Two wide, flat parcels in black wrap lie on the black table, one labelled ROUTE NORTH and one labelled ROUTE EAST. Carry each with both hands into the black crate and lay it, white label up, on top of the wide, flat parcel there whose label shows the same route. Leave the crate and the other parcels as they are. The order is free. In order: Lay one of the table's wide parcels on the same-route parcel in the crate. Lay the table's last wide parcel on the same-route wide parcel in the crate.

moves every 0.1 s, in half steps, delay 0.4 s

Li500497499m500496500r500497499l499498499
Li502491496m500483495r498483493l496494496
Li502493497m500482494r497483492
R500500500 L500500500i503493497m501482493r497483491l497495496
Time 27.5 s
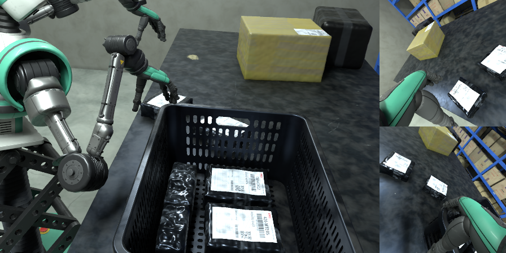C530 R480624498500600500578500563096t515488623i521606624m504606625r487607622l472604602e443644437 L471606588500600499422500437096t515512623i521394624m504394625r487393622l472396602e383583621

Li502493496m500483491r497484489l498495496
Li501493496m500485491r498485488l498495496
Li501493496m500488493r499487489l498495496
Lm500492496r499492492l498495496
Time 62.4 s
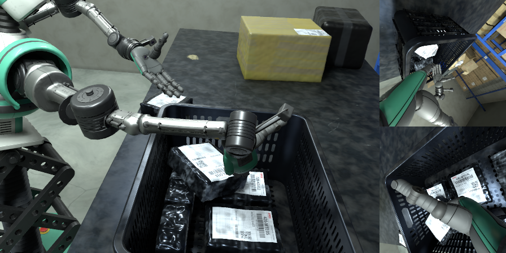C530 R534620441478524594545588488067t623522543i521603625m504605625r487606622l472591608e456598432 L494589501561447442463415538096t515512623i527357597m504346602r482355597l465382592e397574596

Rt423490531 L474542604497456473500e489552552
L468552603500450477500
L463558595501448481500e494562534
Rt490500500l501500500 L459564587501446485500e495604537
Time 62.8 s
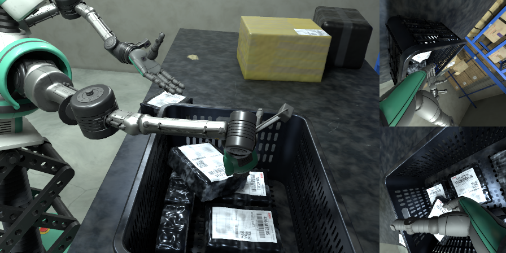C530 R534620441477524594545588488096t584493603i521603625m504606625r487607622l471603603e456598432 L492592511562440450450420534096t515512623i527357597m504346602r482355597l465382592e396577601

Rl501499501 L456574584502444490500e490638533
L454580579504444495500e480656518
Rl500501500 L450580571503442497500e472658500
L446582565503442499500e462656482
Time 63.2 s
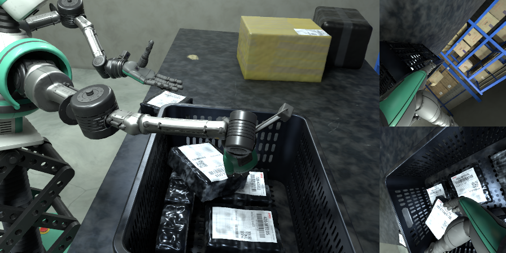C530 R534620441477524594545588488096t520488623i521606624m504606625r487607622l472604602e456598432 L485603533566430474429430510096t515512623i527357597m504346602r482355597l465382592e394588611

L445584563504440501500e452652467
L444584558503440503500e443642453
L449578551502446505500e448612451
L460558538501458503500e460574457
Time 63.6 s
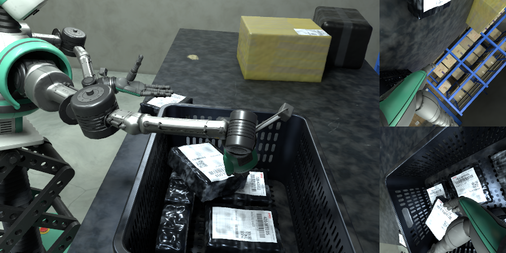C530 R534620441477525594545588488096t515487623i521606624m504606625r487607622l472604603e456598432 L475620551570429500430432478096t515512623i527357597m504346602r482355597l465382592e390619616

L474538524500472500500e475546469
L488518510e487522482
L497504501500496500500
L500498500
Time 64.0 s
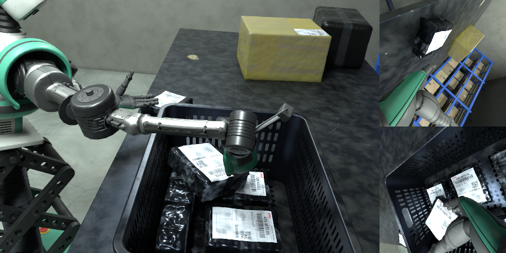C530 R534620441477524594545588488096t515488623i521606624m504606625r487607622l472603603e456598432 L463637564568431526448430450096t515512623i527357597m504346602r482355597l465382592e379647608

hold
hold
hold
L502500501
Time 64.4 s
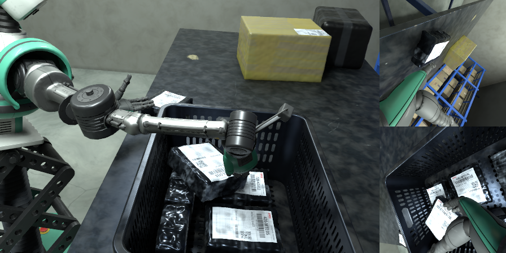C530 R534620441478524594545588488096t515488623i521606624m504606625r487607622l472603603e456598432 L461641566565431532453431445096t515512623i527357597m504346602r482355597l465382592e375653604

R501500498
hold
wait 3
R497498501499498497500
R497500503500496496500
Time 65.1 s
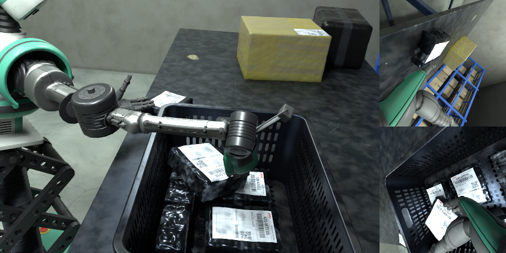C530 R534620441477524594545588488096t515488623i521606624m504606625r487607622l472603603e456597432 L461641566565431532453431446096t515512623i527357597m504346602r482355597l465382592e375653603

R496500505500492496500
R495502507498490495500
R495502509496488492500
R492502510497484490500
R491502512498482489500
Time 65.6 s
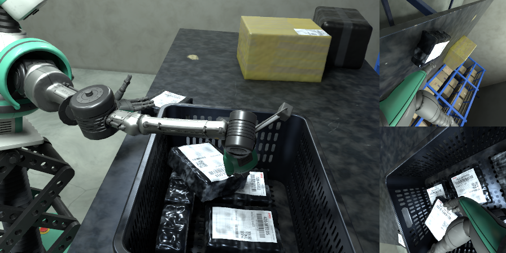C530 R534620441477525594547587488096t515488623i521606624m504606625r487607622l472603603e456599432 L461641566565431532453431446096t515512623i527357597m504346602r482355597l465382592e375653603

R491504514496478488500
R490506515497476486500
R489506517497474486500
R489506519497472484500
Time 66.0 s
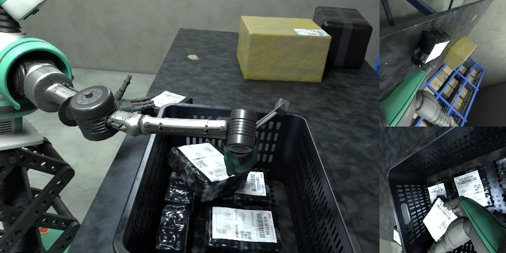C530 R532621443469528591553585491096t515488623i521606624m504606625r487607622l472603603e456599432 L461641566565431532453431446096t515512623i527357597m504346602r482355597l465382592e375653603

R486508520496468482500
R486508520496466482500
R487508523496464482500
R486508525497462480500
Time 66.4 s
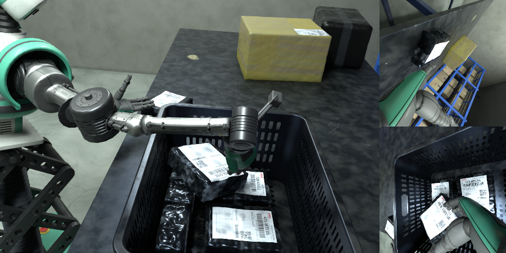C530 R530622446457534584562579499096t515488623i521606624m504606625r487607622l472603603e456600432 L461641566565431532453430446096t515512623i527357597m504346602r482355597l465382592e375653603

R486510527498460478500
R487508529498458478500e499508502
R487508529498456476500e501492503
R487508529500454477500e505508504 Le496494499
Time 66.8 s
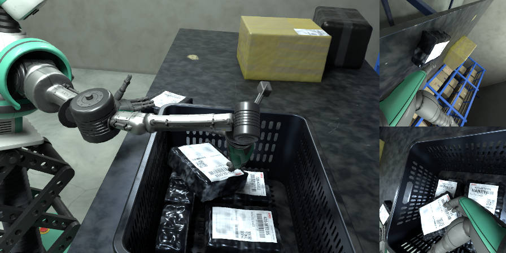C530 R526624450443543570570570514096t515488623i521606624m504606625r487607622l472603603e456600432 L461641566565431532453431446096t515512623i527357597m504346602r482355597l465382592e375653603

R487502529500454477500e503492503
R484508530499448474500e504496506
R487498534499448474500e504486506
R487504529500450477500e504490506
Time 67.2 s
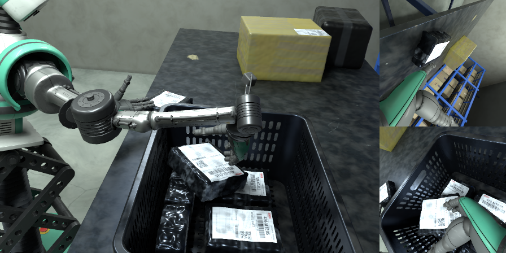C530 R523627455432555549573558536096t515488623i521606624m504606625r487607622l472603603e456600432 L461641566565431532453430446096t515512623i527357597m504346602r482355597l465382592e375654604

R489500530500450477500e509524510 Le498498499
R491498529501450475500e508512507
R490494528500442472500e507506505
R487490534500432466500e506498507
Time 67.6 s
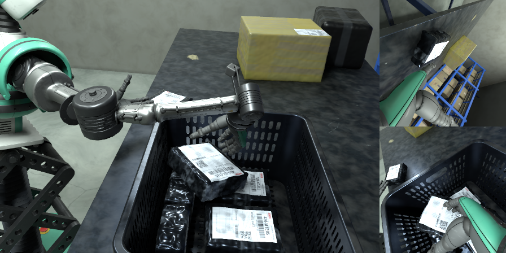C530 R520629460431568523565545561096t515488623i521606624m504606625r487607622l472603603e457599433 L461641566565431532453431446096t515512623i527357597m504346602r482355597l465382592e375653603

R488496532500436470500e507510509
R493492525500448477500
R497492520499454480500
R496490518498454482500
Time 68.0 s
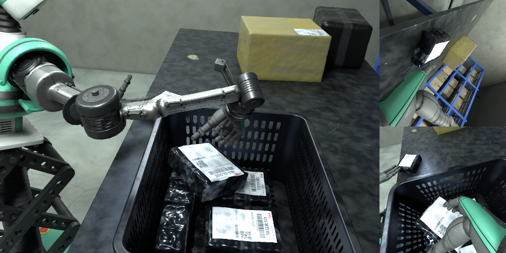C530 R519629465437578502549537579096t515487623i521606624m504606625r487607622l472603603e458599434 L461641566565431532453431446096t515512623i527357597m504346602r482355597l465382592e375652604

R494490515498456482500
R495490513499458485500e503490503
R496490511499462485500e501486503
R496490511499464487500e498486499 Le497502497
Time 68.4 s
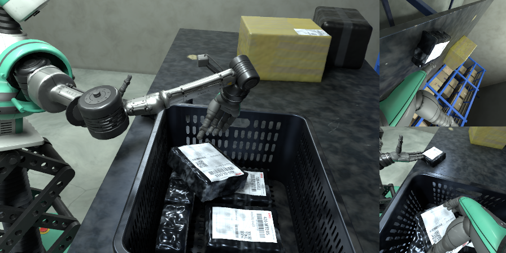C530 R518628470458589479518530594096t515487623i521606624m504606625r487607622l472603603e459600435 L461641566565431532453430446096t515512623i527357597m504346602r482355597l465382592e376654604

R497492507498466489500e499490502
R497490507498468489500e499494502
R497490507500472489500e497492501
R498494506499476491500e497492501
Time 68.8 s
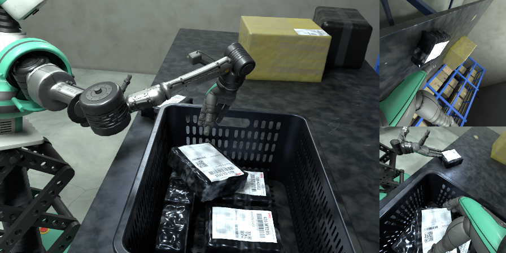C530 R518626472479592468491531595096t515487623i521606624m504606625r487607622l472603603e460598436 L461641566565431532453431446096t515512623i527357597m504346602r482355597l465382592e375652604

R497494503498478493500
R497494503498480495500
R499494502500484496500
R499494502500488496500
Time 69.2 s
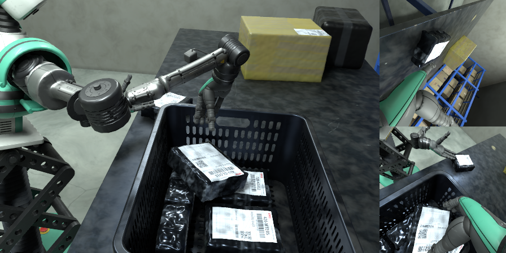C530 R518625474495593463472534590096t515487623i521606624m504606625r487607622l472603603e460596436 L461641566565431532453430446096t515512623i527357597m504346602r482355597l465382592e375653603

R499496502500490496500e496492499 Le500502500
R500498500499494497500
hold
hold
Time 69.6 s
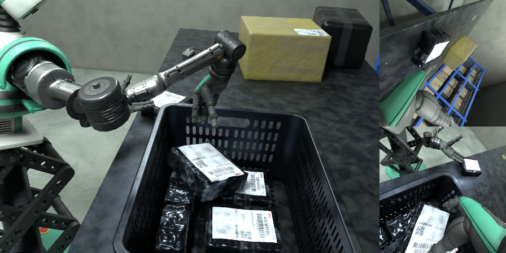C530 R518624474505592462461536584096t515487623i521606624m504606625r487607622l472603603e460595436 L461641566565431532453430446096t515512623i527357597m504346602r482355597l465382592e375653603

hold
hold
hold
R498500499
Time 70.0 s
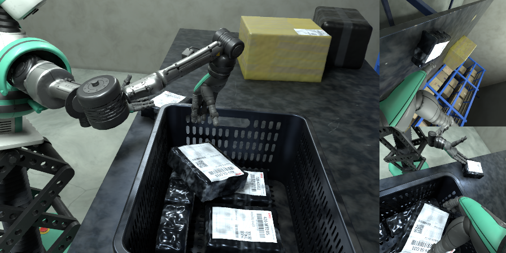C530 R518623475509592462457538582096t515487623i521606624m504606625r487607622l472603603e459594436 L461641566565431532453430446096t515512623i527357597m504346602r482355597l465382592e375653603

R498500499500498500500
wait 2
R489516507500498504500
R477534515502494511500
R479558516504490518500
R489574513505488521500
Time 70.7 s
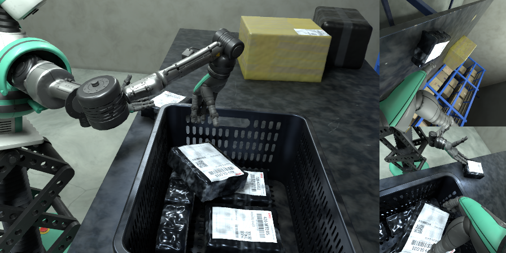C530 R518623474509592462457538582096t515487623i521606624m504606625r487607622l472603603e459594436 L461641566565431532453431446096t515512623i527357597m504346602r482355597l465382592e375653603

R495576509503492514500
R496570505
R496562500
R499554497500500500500
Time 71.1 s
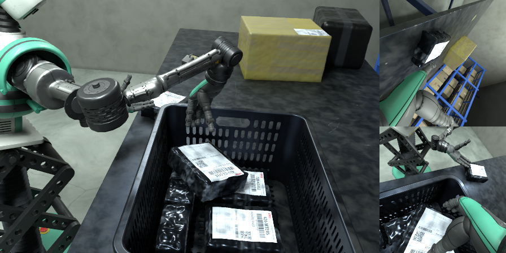C530 R514631477503593463451533580096t515487623i521606624m504606625r487607622l472603603e459596436 L461641566565431532453431446096t515512623i527357597m504346602r482355597l465382592e375653603

R511532489500502500500
R523510479498504499500
R532500471494510498500
R540498468493518497500
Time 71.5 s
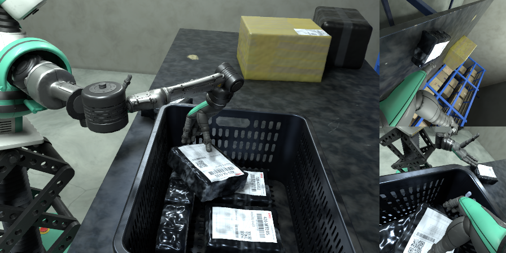C530 R513646478499594465446529579096t515487623i521606624m504606625r487607622l472603603e460597436 L461641566565431532453430446096t515512623i527357597m504346602r482355597l465382592e375653603

R545498465491522495500
R546500464489522494500
R541500464489522496500
R533498468491518497500r500498500
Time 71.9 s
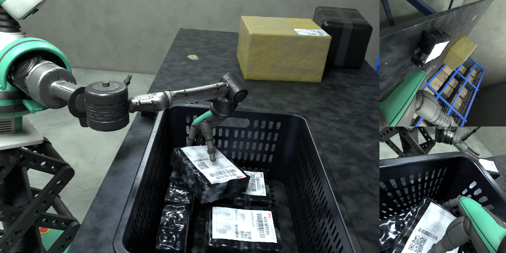C530 R518650474497593463449531580096t515487623i521606624m504607625r487608621l472604603e461597438 L461641566565431532453430446096t515512623i527357597m504346602r482355597l465382592e375653603

R518498481494510498500
Rr500498501
R501498498
R500498500
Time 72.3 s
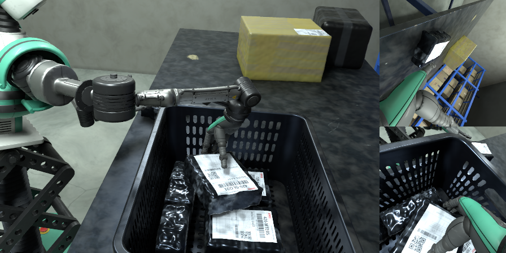C530 R527650467493590457464537585096t515487623i521606624m504607625r488608621l472604603e464594443 L461641566565431532453430446096t515512623i527357597m504346602r482355597l465382592e375653603

hold
hold
hold
Rr500501500
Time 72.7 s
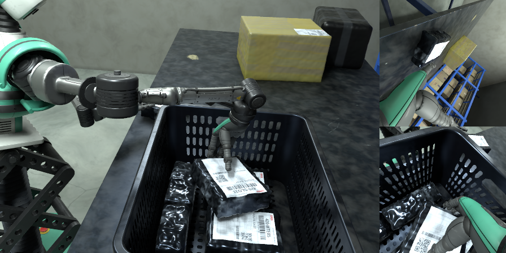C530 R529650464492589456468540586096t515487623i521606624m504607625r488607622l472604603e465593444 L461641566565431532453431446096t515512623i527357597m504346602r482355597l465382592e375653603

hold
hold
hold
hold
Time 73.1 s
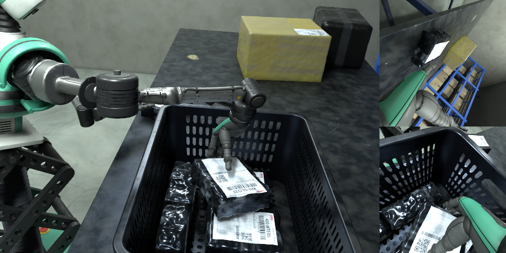C530 R529650464492589456468540586096t515487623i521606624m504607625r488606622l472604603e465593444 L461641566565431532453431446096t515512623i527357597m504346602r482355597l465382592e375653603

hold
hold
hold
hold
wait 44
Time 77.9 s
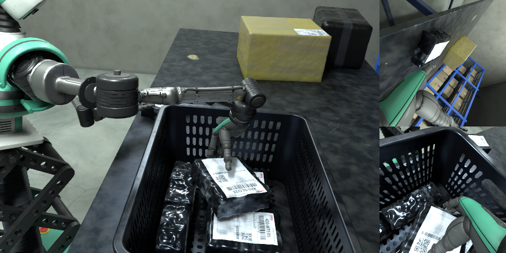C530 R529650464492589456468540586096t515487623i521606624m504607625r488607622l472604603e465593444 L461641566565431532453431446096t515512623i527357597m504346602r482355597l465382592e375653603

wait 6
R518504498500502496500
R535508492500504489500
R542510469499512487500r500499500
R540510444498522482500
R531508433497530480500r499498500
R521504431495532479500m500499500
R514502435492532480500r499497500
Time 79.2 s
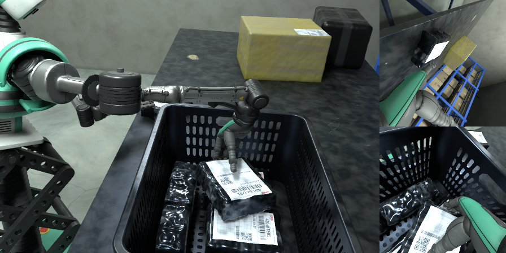C530 R534651463495590456472541587096t515487623i521606624m504607625r488608622l472604603e467593446 L461641566565431532453430446096t515512623i527357597m504346602r482355597l465382592e375653603

R512500440492530482500
R509500448493524485500m500498500r500495501
R504500461495518490500m500499500r500498501
R502494484498510495500
